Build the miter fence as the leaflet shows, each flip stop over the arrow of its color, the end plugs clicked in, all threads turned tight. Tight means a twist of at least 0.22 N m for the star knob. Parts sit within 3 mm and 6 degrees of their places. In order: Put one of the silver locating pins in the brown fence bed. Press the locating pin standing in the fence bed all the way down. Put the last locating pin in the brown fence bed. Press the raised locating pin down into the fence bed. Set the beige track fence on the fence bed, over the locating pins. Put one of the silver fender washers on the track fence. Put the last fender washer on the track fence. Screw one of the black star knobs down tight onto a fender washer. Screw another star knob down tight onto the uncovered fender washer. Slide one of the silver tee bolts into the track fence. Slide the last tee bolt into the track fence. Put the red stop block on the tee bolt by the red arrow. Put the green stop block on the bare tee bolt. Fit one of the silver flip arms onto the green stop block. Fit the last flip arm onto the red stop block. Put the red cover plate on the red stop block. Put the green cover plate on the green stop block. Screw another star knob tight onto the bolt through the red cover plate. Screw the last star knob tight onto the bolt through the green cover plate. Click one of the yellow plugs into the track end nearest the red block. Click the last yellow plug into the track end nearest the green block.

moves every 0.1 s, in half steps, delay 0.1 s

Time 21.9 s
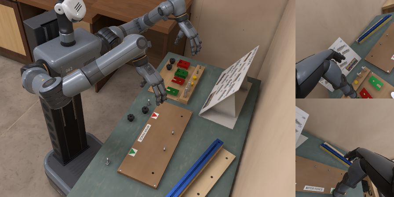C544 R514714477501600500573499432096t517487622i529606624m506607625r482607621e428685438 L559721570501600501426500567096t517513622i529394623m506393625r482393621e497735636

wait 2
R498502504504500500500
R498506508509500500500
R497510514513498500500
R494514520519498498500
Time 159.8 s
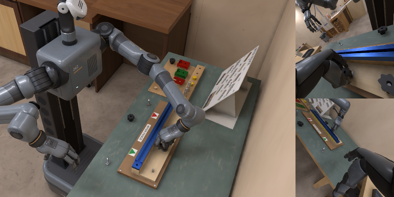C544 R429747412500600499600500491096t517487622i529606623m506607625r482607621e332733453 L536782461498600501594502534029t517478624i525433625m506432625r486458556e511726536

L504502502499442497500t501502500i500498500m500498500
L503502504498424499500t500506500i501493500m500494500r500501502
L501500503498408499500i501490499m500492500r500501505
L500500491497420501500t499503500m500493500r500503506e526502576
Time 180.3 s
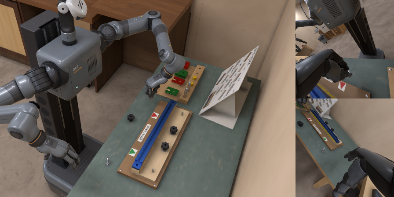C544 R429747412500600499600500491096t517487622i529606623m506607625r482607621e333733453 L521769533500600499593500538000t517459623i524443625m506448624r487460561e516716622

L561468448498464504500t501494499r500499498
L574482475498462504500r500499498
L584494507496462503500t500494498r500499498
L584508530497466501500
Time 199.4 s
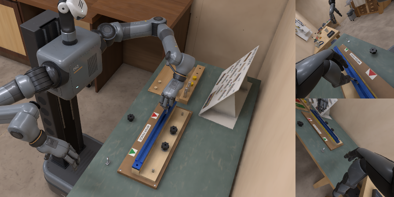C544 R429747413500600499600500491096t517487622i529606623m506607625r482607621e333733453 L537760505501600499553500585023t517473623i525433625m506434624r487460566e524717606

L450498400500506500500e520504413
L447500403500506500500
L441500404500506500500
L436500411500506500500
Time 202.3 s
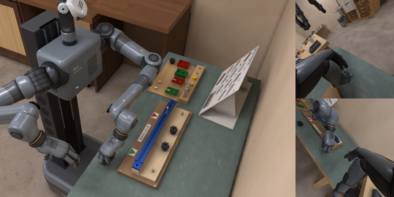C544 R429747412500600499600500491096t517487622i529606623m506607625r482607621e333733453 L472790443499600499568501573023t517473623i525433625m506434624r487460566e515731543

hold
Lt500496501i499505500m500504501
hold
Lt500495500i499506500m500505500
Lt500494500i499506500m500506500
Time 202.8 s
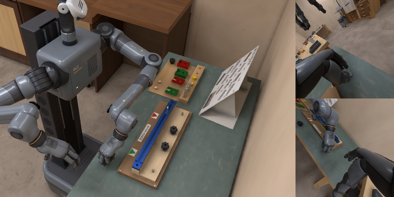C544 R429747412500600499600500491096t517487622i529606623m506607625r482607621e333733453 L472790443499600499568501573018t517471624i525437625m506436625r487460566e515731543

Lt500494500i499506500m500506500
Lt500495500i499506500m500506500
Lt500495500i499507500m500506500
Lt500494500m500506500
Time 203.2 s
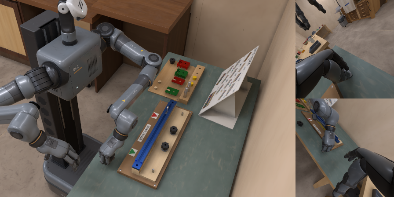C544 R429747412500600499600500491096t517487622i529606623m506607625r482607621e333733453 L472790443499600499568501573005t517465624i524444625m506443625r487460566e515731543

L502486501i500503499
L502462501t501496498i500504498m500502498
L505436491t501495497i500504498r500500497
L507416477m500502498
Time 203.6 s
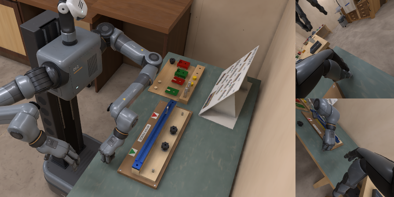C544 R429747412500600499600500491096t517487622i529606623m506607625r482607621e333733453 L473786443499600499568501573000t516462625i524447625m506447626r487460566e516729543

L516414456r500500497
L529428436499498502500r500500497
L547446430496498503500e465476450
L569464437e462482456
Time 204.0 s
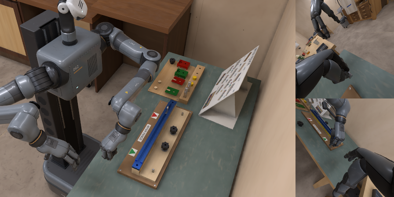C544 R429747412500600499600500491096t517487622i529606623m506607625r482607621e333733453 L476768434498600498568502574000t517462623i524448625m506447625r487460563e512723537

L587478462496498503500t501494499i500504499r500499498e476492472
L598492499496498503500m500503498r500499498e503502504
L595504520496498503500t501493498r500499498e519504521
L576518528i500505498r500499498
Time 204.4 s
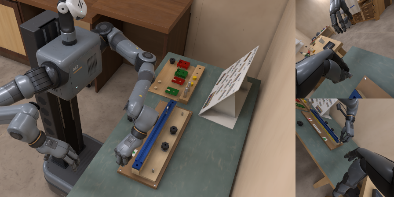C544 R429748412500600499600500491096t517487622i529606623m506607625r482607621e333733453 L494763426496600496567505574000t517462623i524448625m506447625r487459560e508721531

L547526522497500501500t501494498i500504498m500503499r500499498
L522524509t501495499i500503499m500502499
L504520502r500500501
L498520499
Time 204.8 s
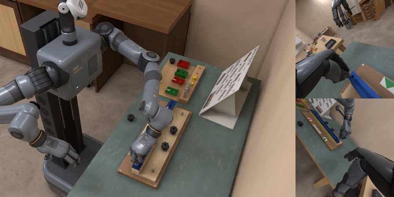C544 R429747412500600499600500491096t517487622i529606623m506607625r482607621e333733453 L506768430495600494567508574000t517461623i524448624m506447624r487458558e511723535

L498516499
hold
hold
hold
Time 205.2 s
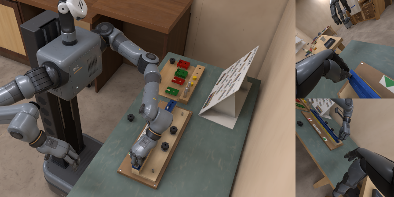C544 R429747412500600499600500491096t517487622i529606623m506607625r482607621e333733453 L506771430496600494567507574000t517461624i524448625m506447624r487458559e511725535

hold
hold
L501500503502496501500
L501502503504494502500
L503502504504490505500
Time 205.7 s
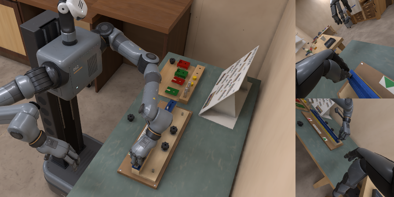C544 R429747412500600499600500491096t517487622i529606623m506607625r482607621e333733453 L505771431495600495565507575000t517461624i524448625m506447624r487458559e511725535

L503502504506488505500
L502504505505490503500
L501502503504494502500
L503500504
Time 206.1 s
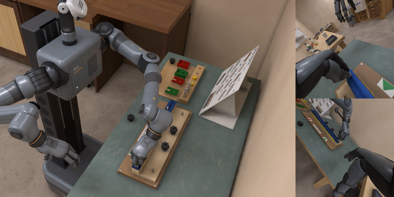C544 R429747412500600499600500491096t517487622i529606623m506607625r482607621e333733453 L506772431492600498559506580000t517461624i524448625m506447624r487458559e511725536

L502500505500498500500
L504500505
L505500503
L503500504500504500500
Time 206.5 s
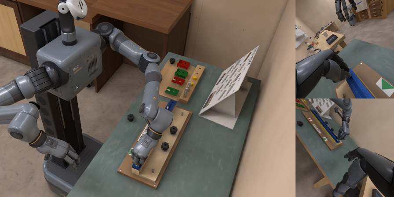C544 R429747412500600499600500491096t517487622i529606623m506607625r482607621e333733453 L506772432492600499558506581000t517461624i524448625m506447624r487458559e512725537

L502500505500510500500
L500498504500518500500
L499498506500522500500
L500498504500518500500
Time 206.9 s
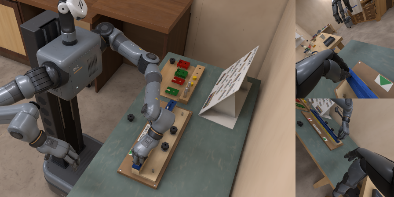C544 R429747412500600499600500491096t517487622i529606623m506607625r482607621e333733453 L507772433492600499566506575000t517461624i524448625m506447624r487458559e511725536

L500498504500510500500
hold
hold
hold
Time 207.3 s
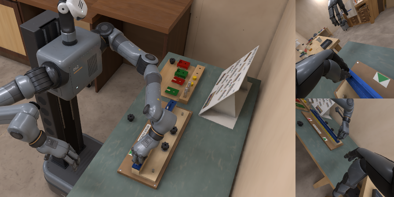C544 R429747412500600499600500491096t517487622i529606623m506607625r482607621e333733453 L507772434492600500571506570000t517461624i524448625m506447624r487458559e509725534

L502500505500498500500
L503500511500496500500
L510500521
L512500529
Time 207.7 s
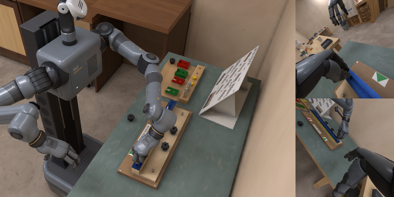C544 R429747412500600499600500491096t517487622i529606623m506607625r482607621e333733453 L507772435492600500569506572000t517461624i524448625m506447624r487458559e511725536

L516500538e528498542
L522500545
L524500549
L522500545
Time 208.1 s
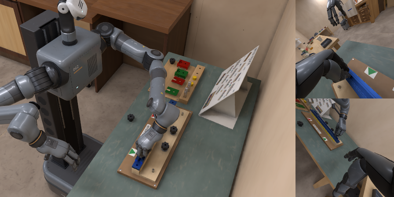C544 R429747412500600499600500491096t517487622i529606623m506607625r482607621e333733453 L511772444492600499569506572000t517461624i524448625m506447624r487458559e517726544

L516500535
L510500523
L503500511
L501500503
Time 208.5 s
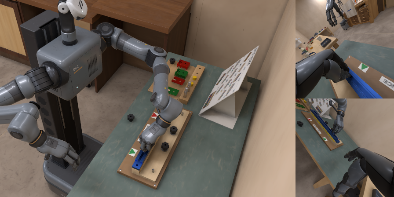C544 R429747412500600499600500491096t517487622i529606623m506607625r482607621e333733453 L514772451492600499569506572000t517461624i524448625m506447624r487458559e521727551

hold
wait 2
Lt500499499i500500499m500500499r500501502
Lt500504500i501493500m500494500r500501505
Lt500508500i501487501m500491500r500502507
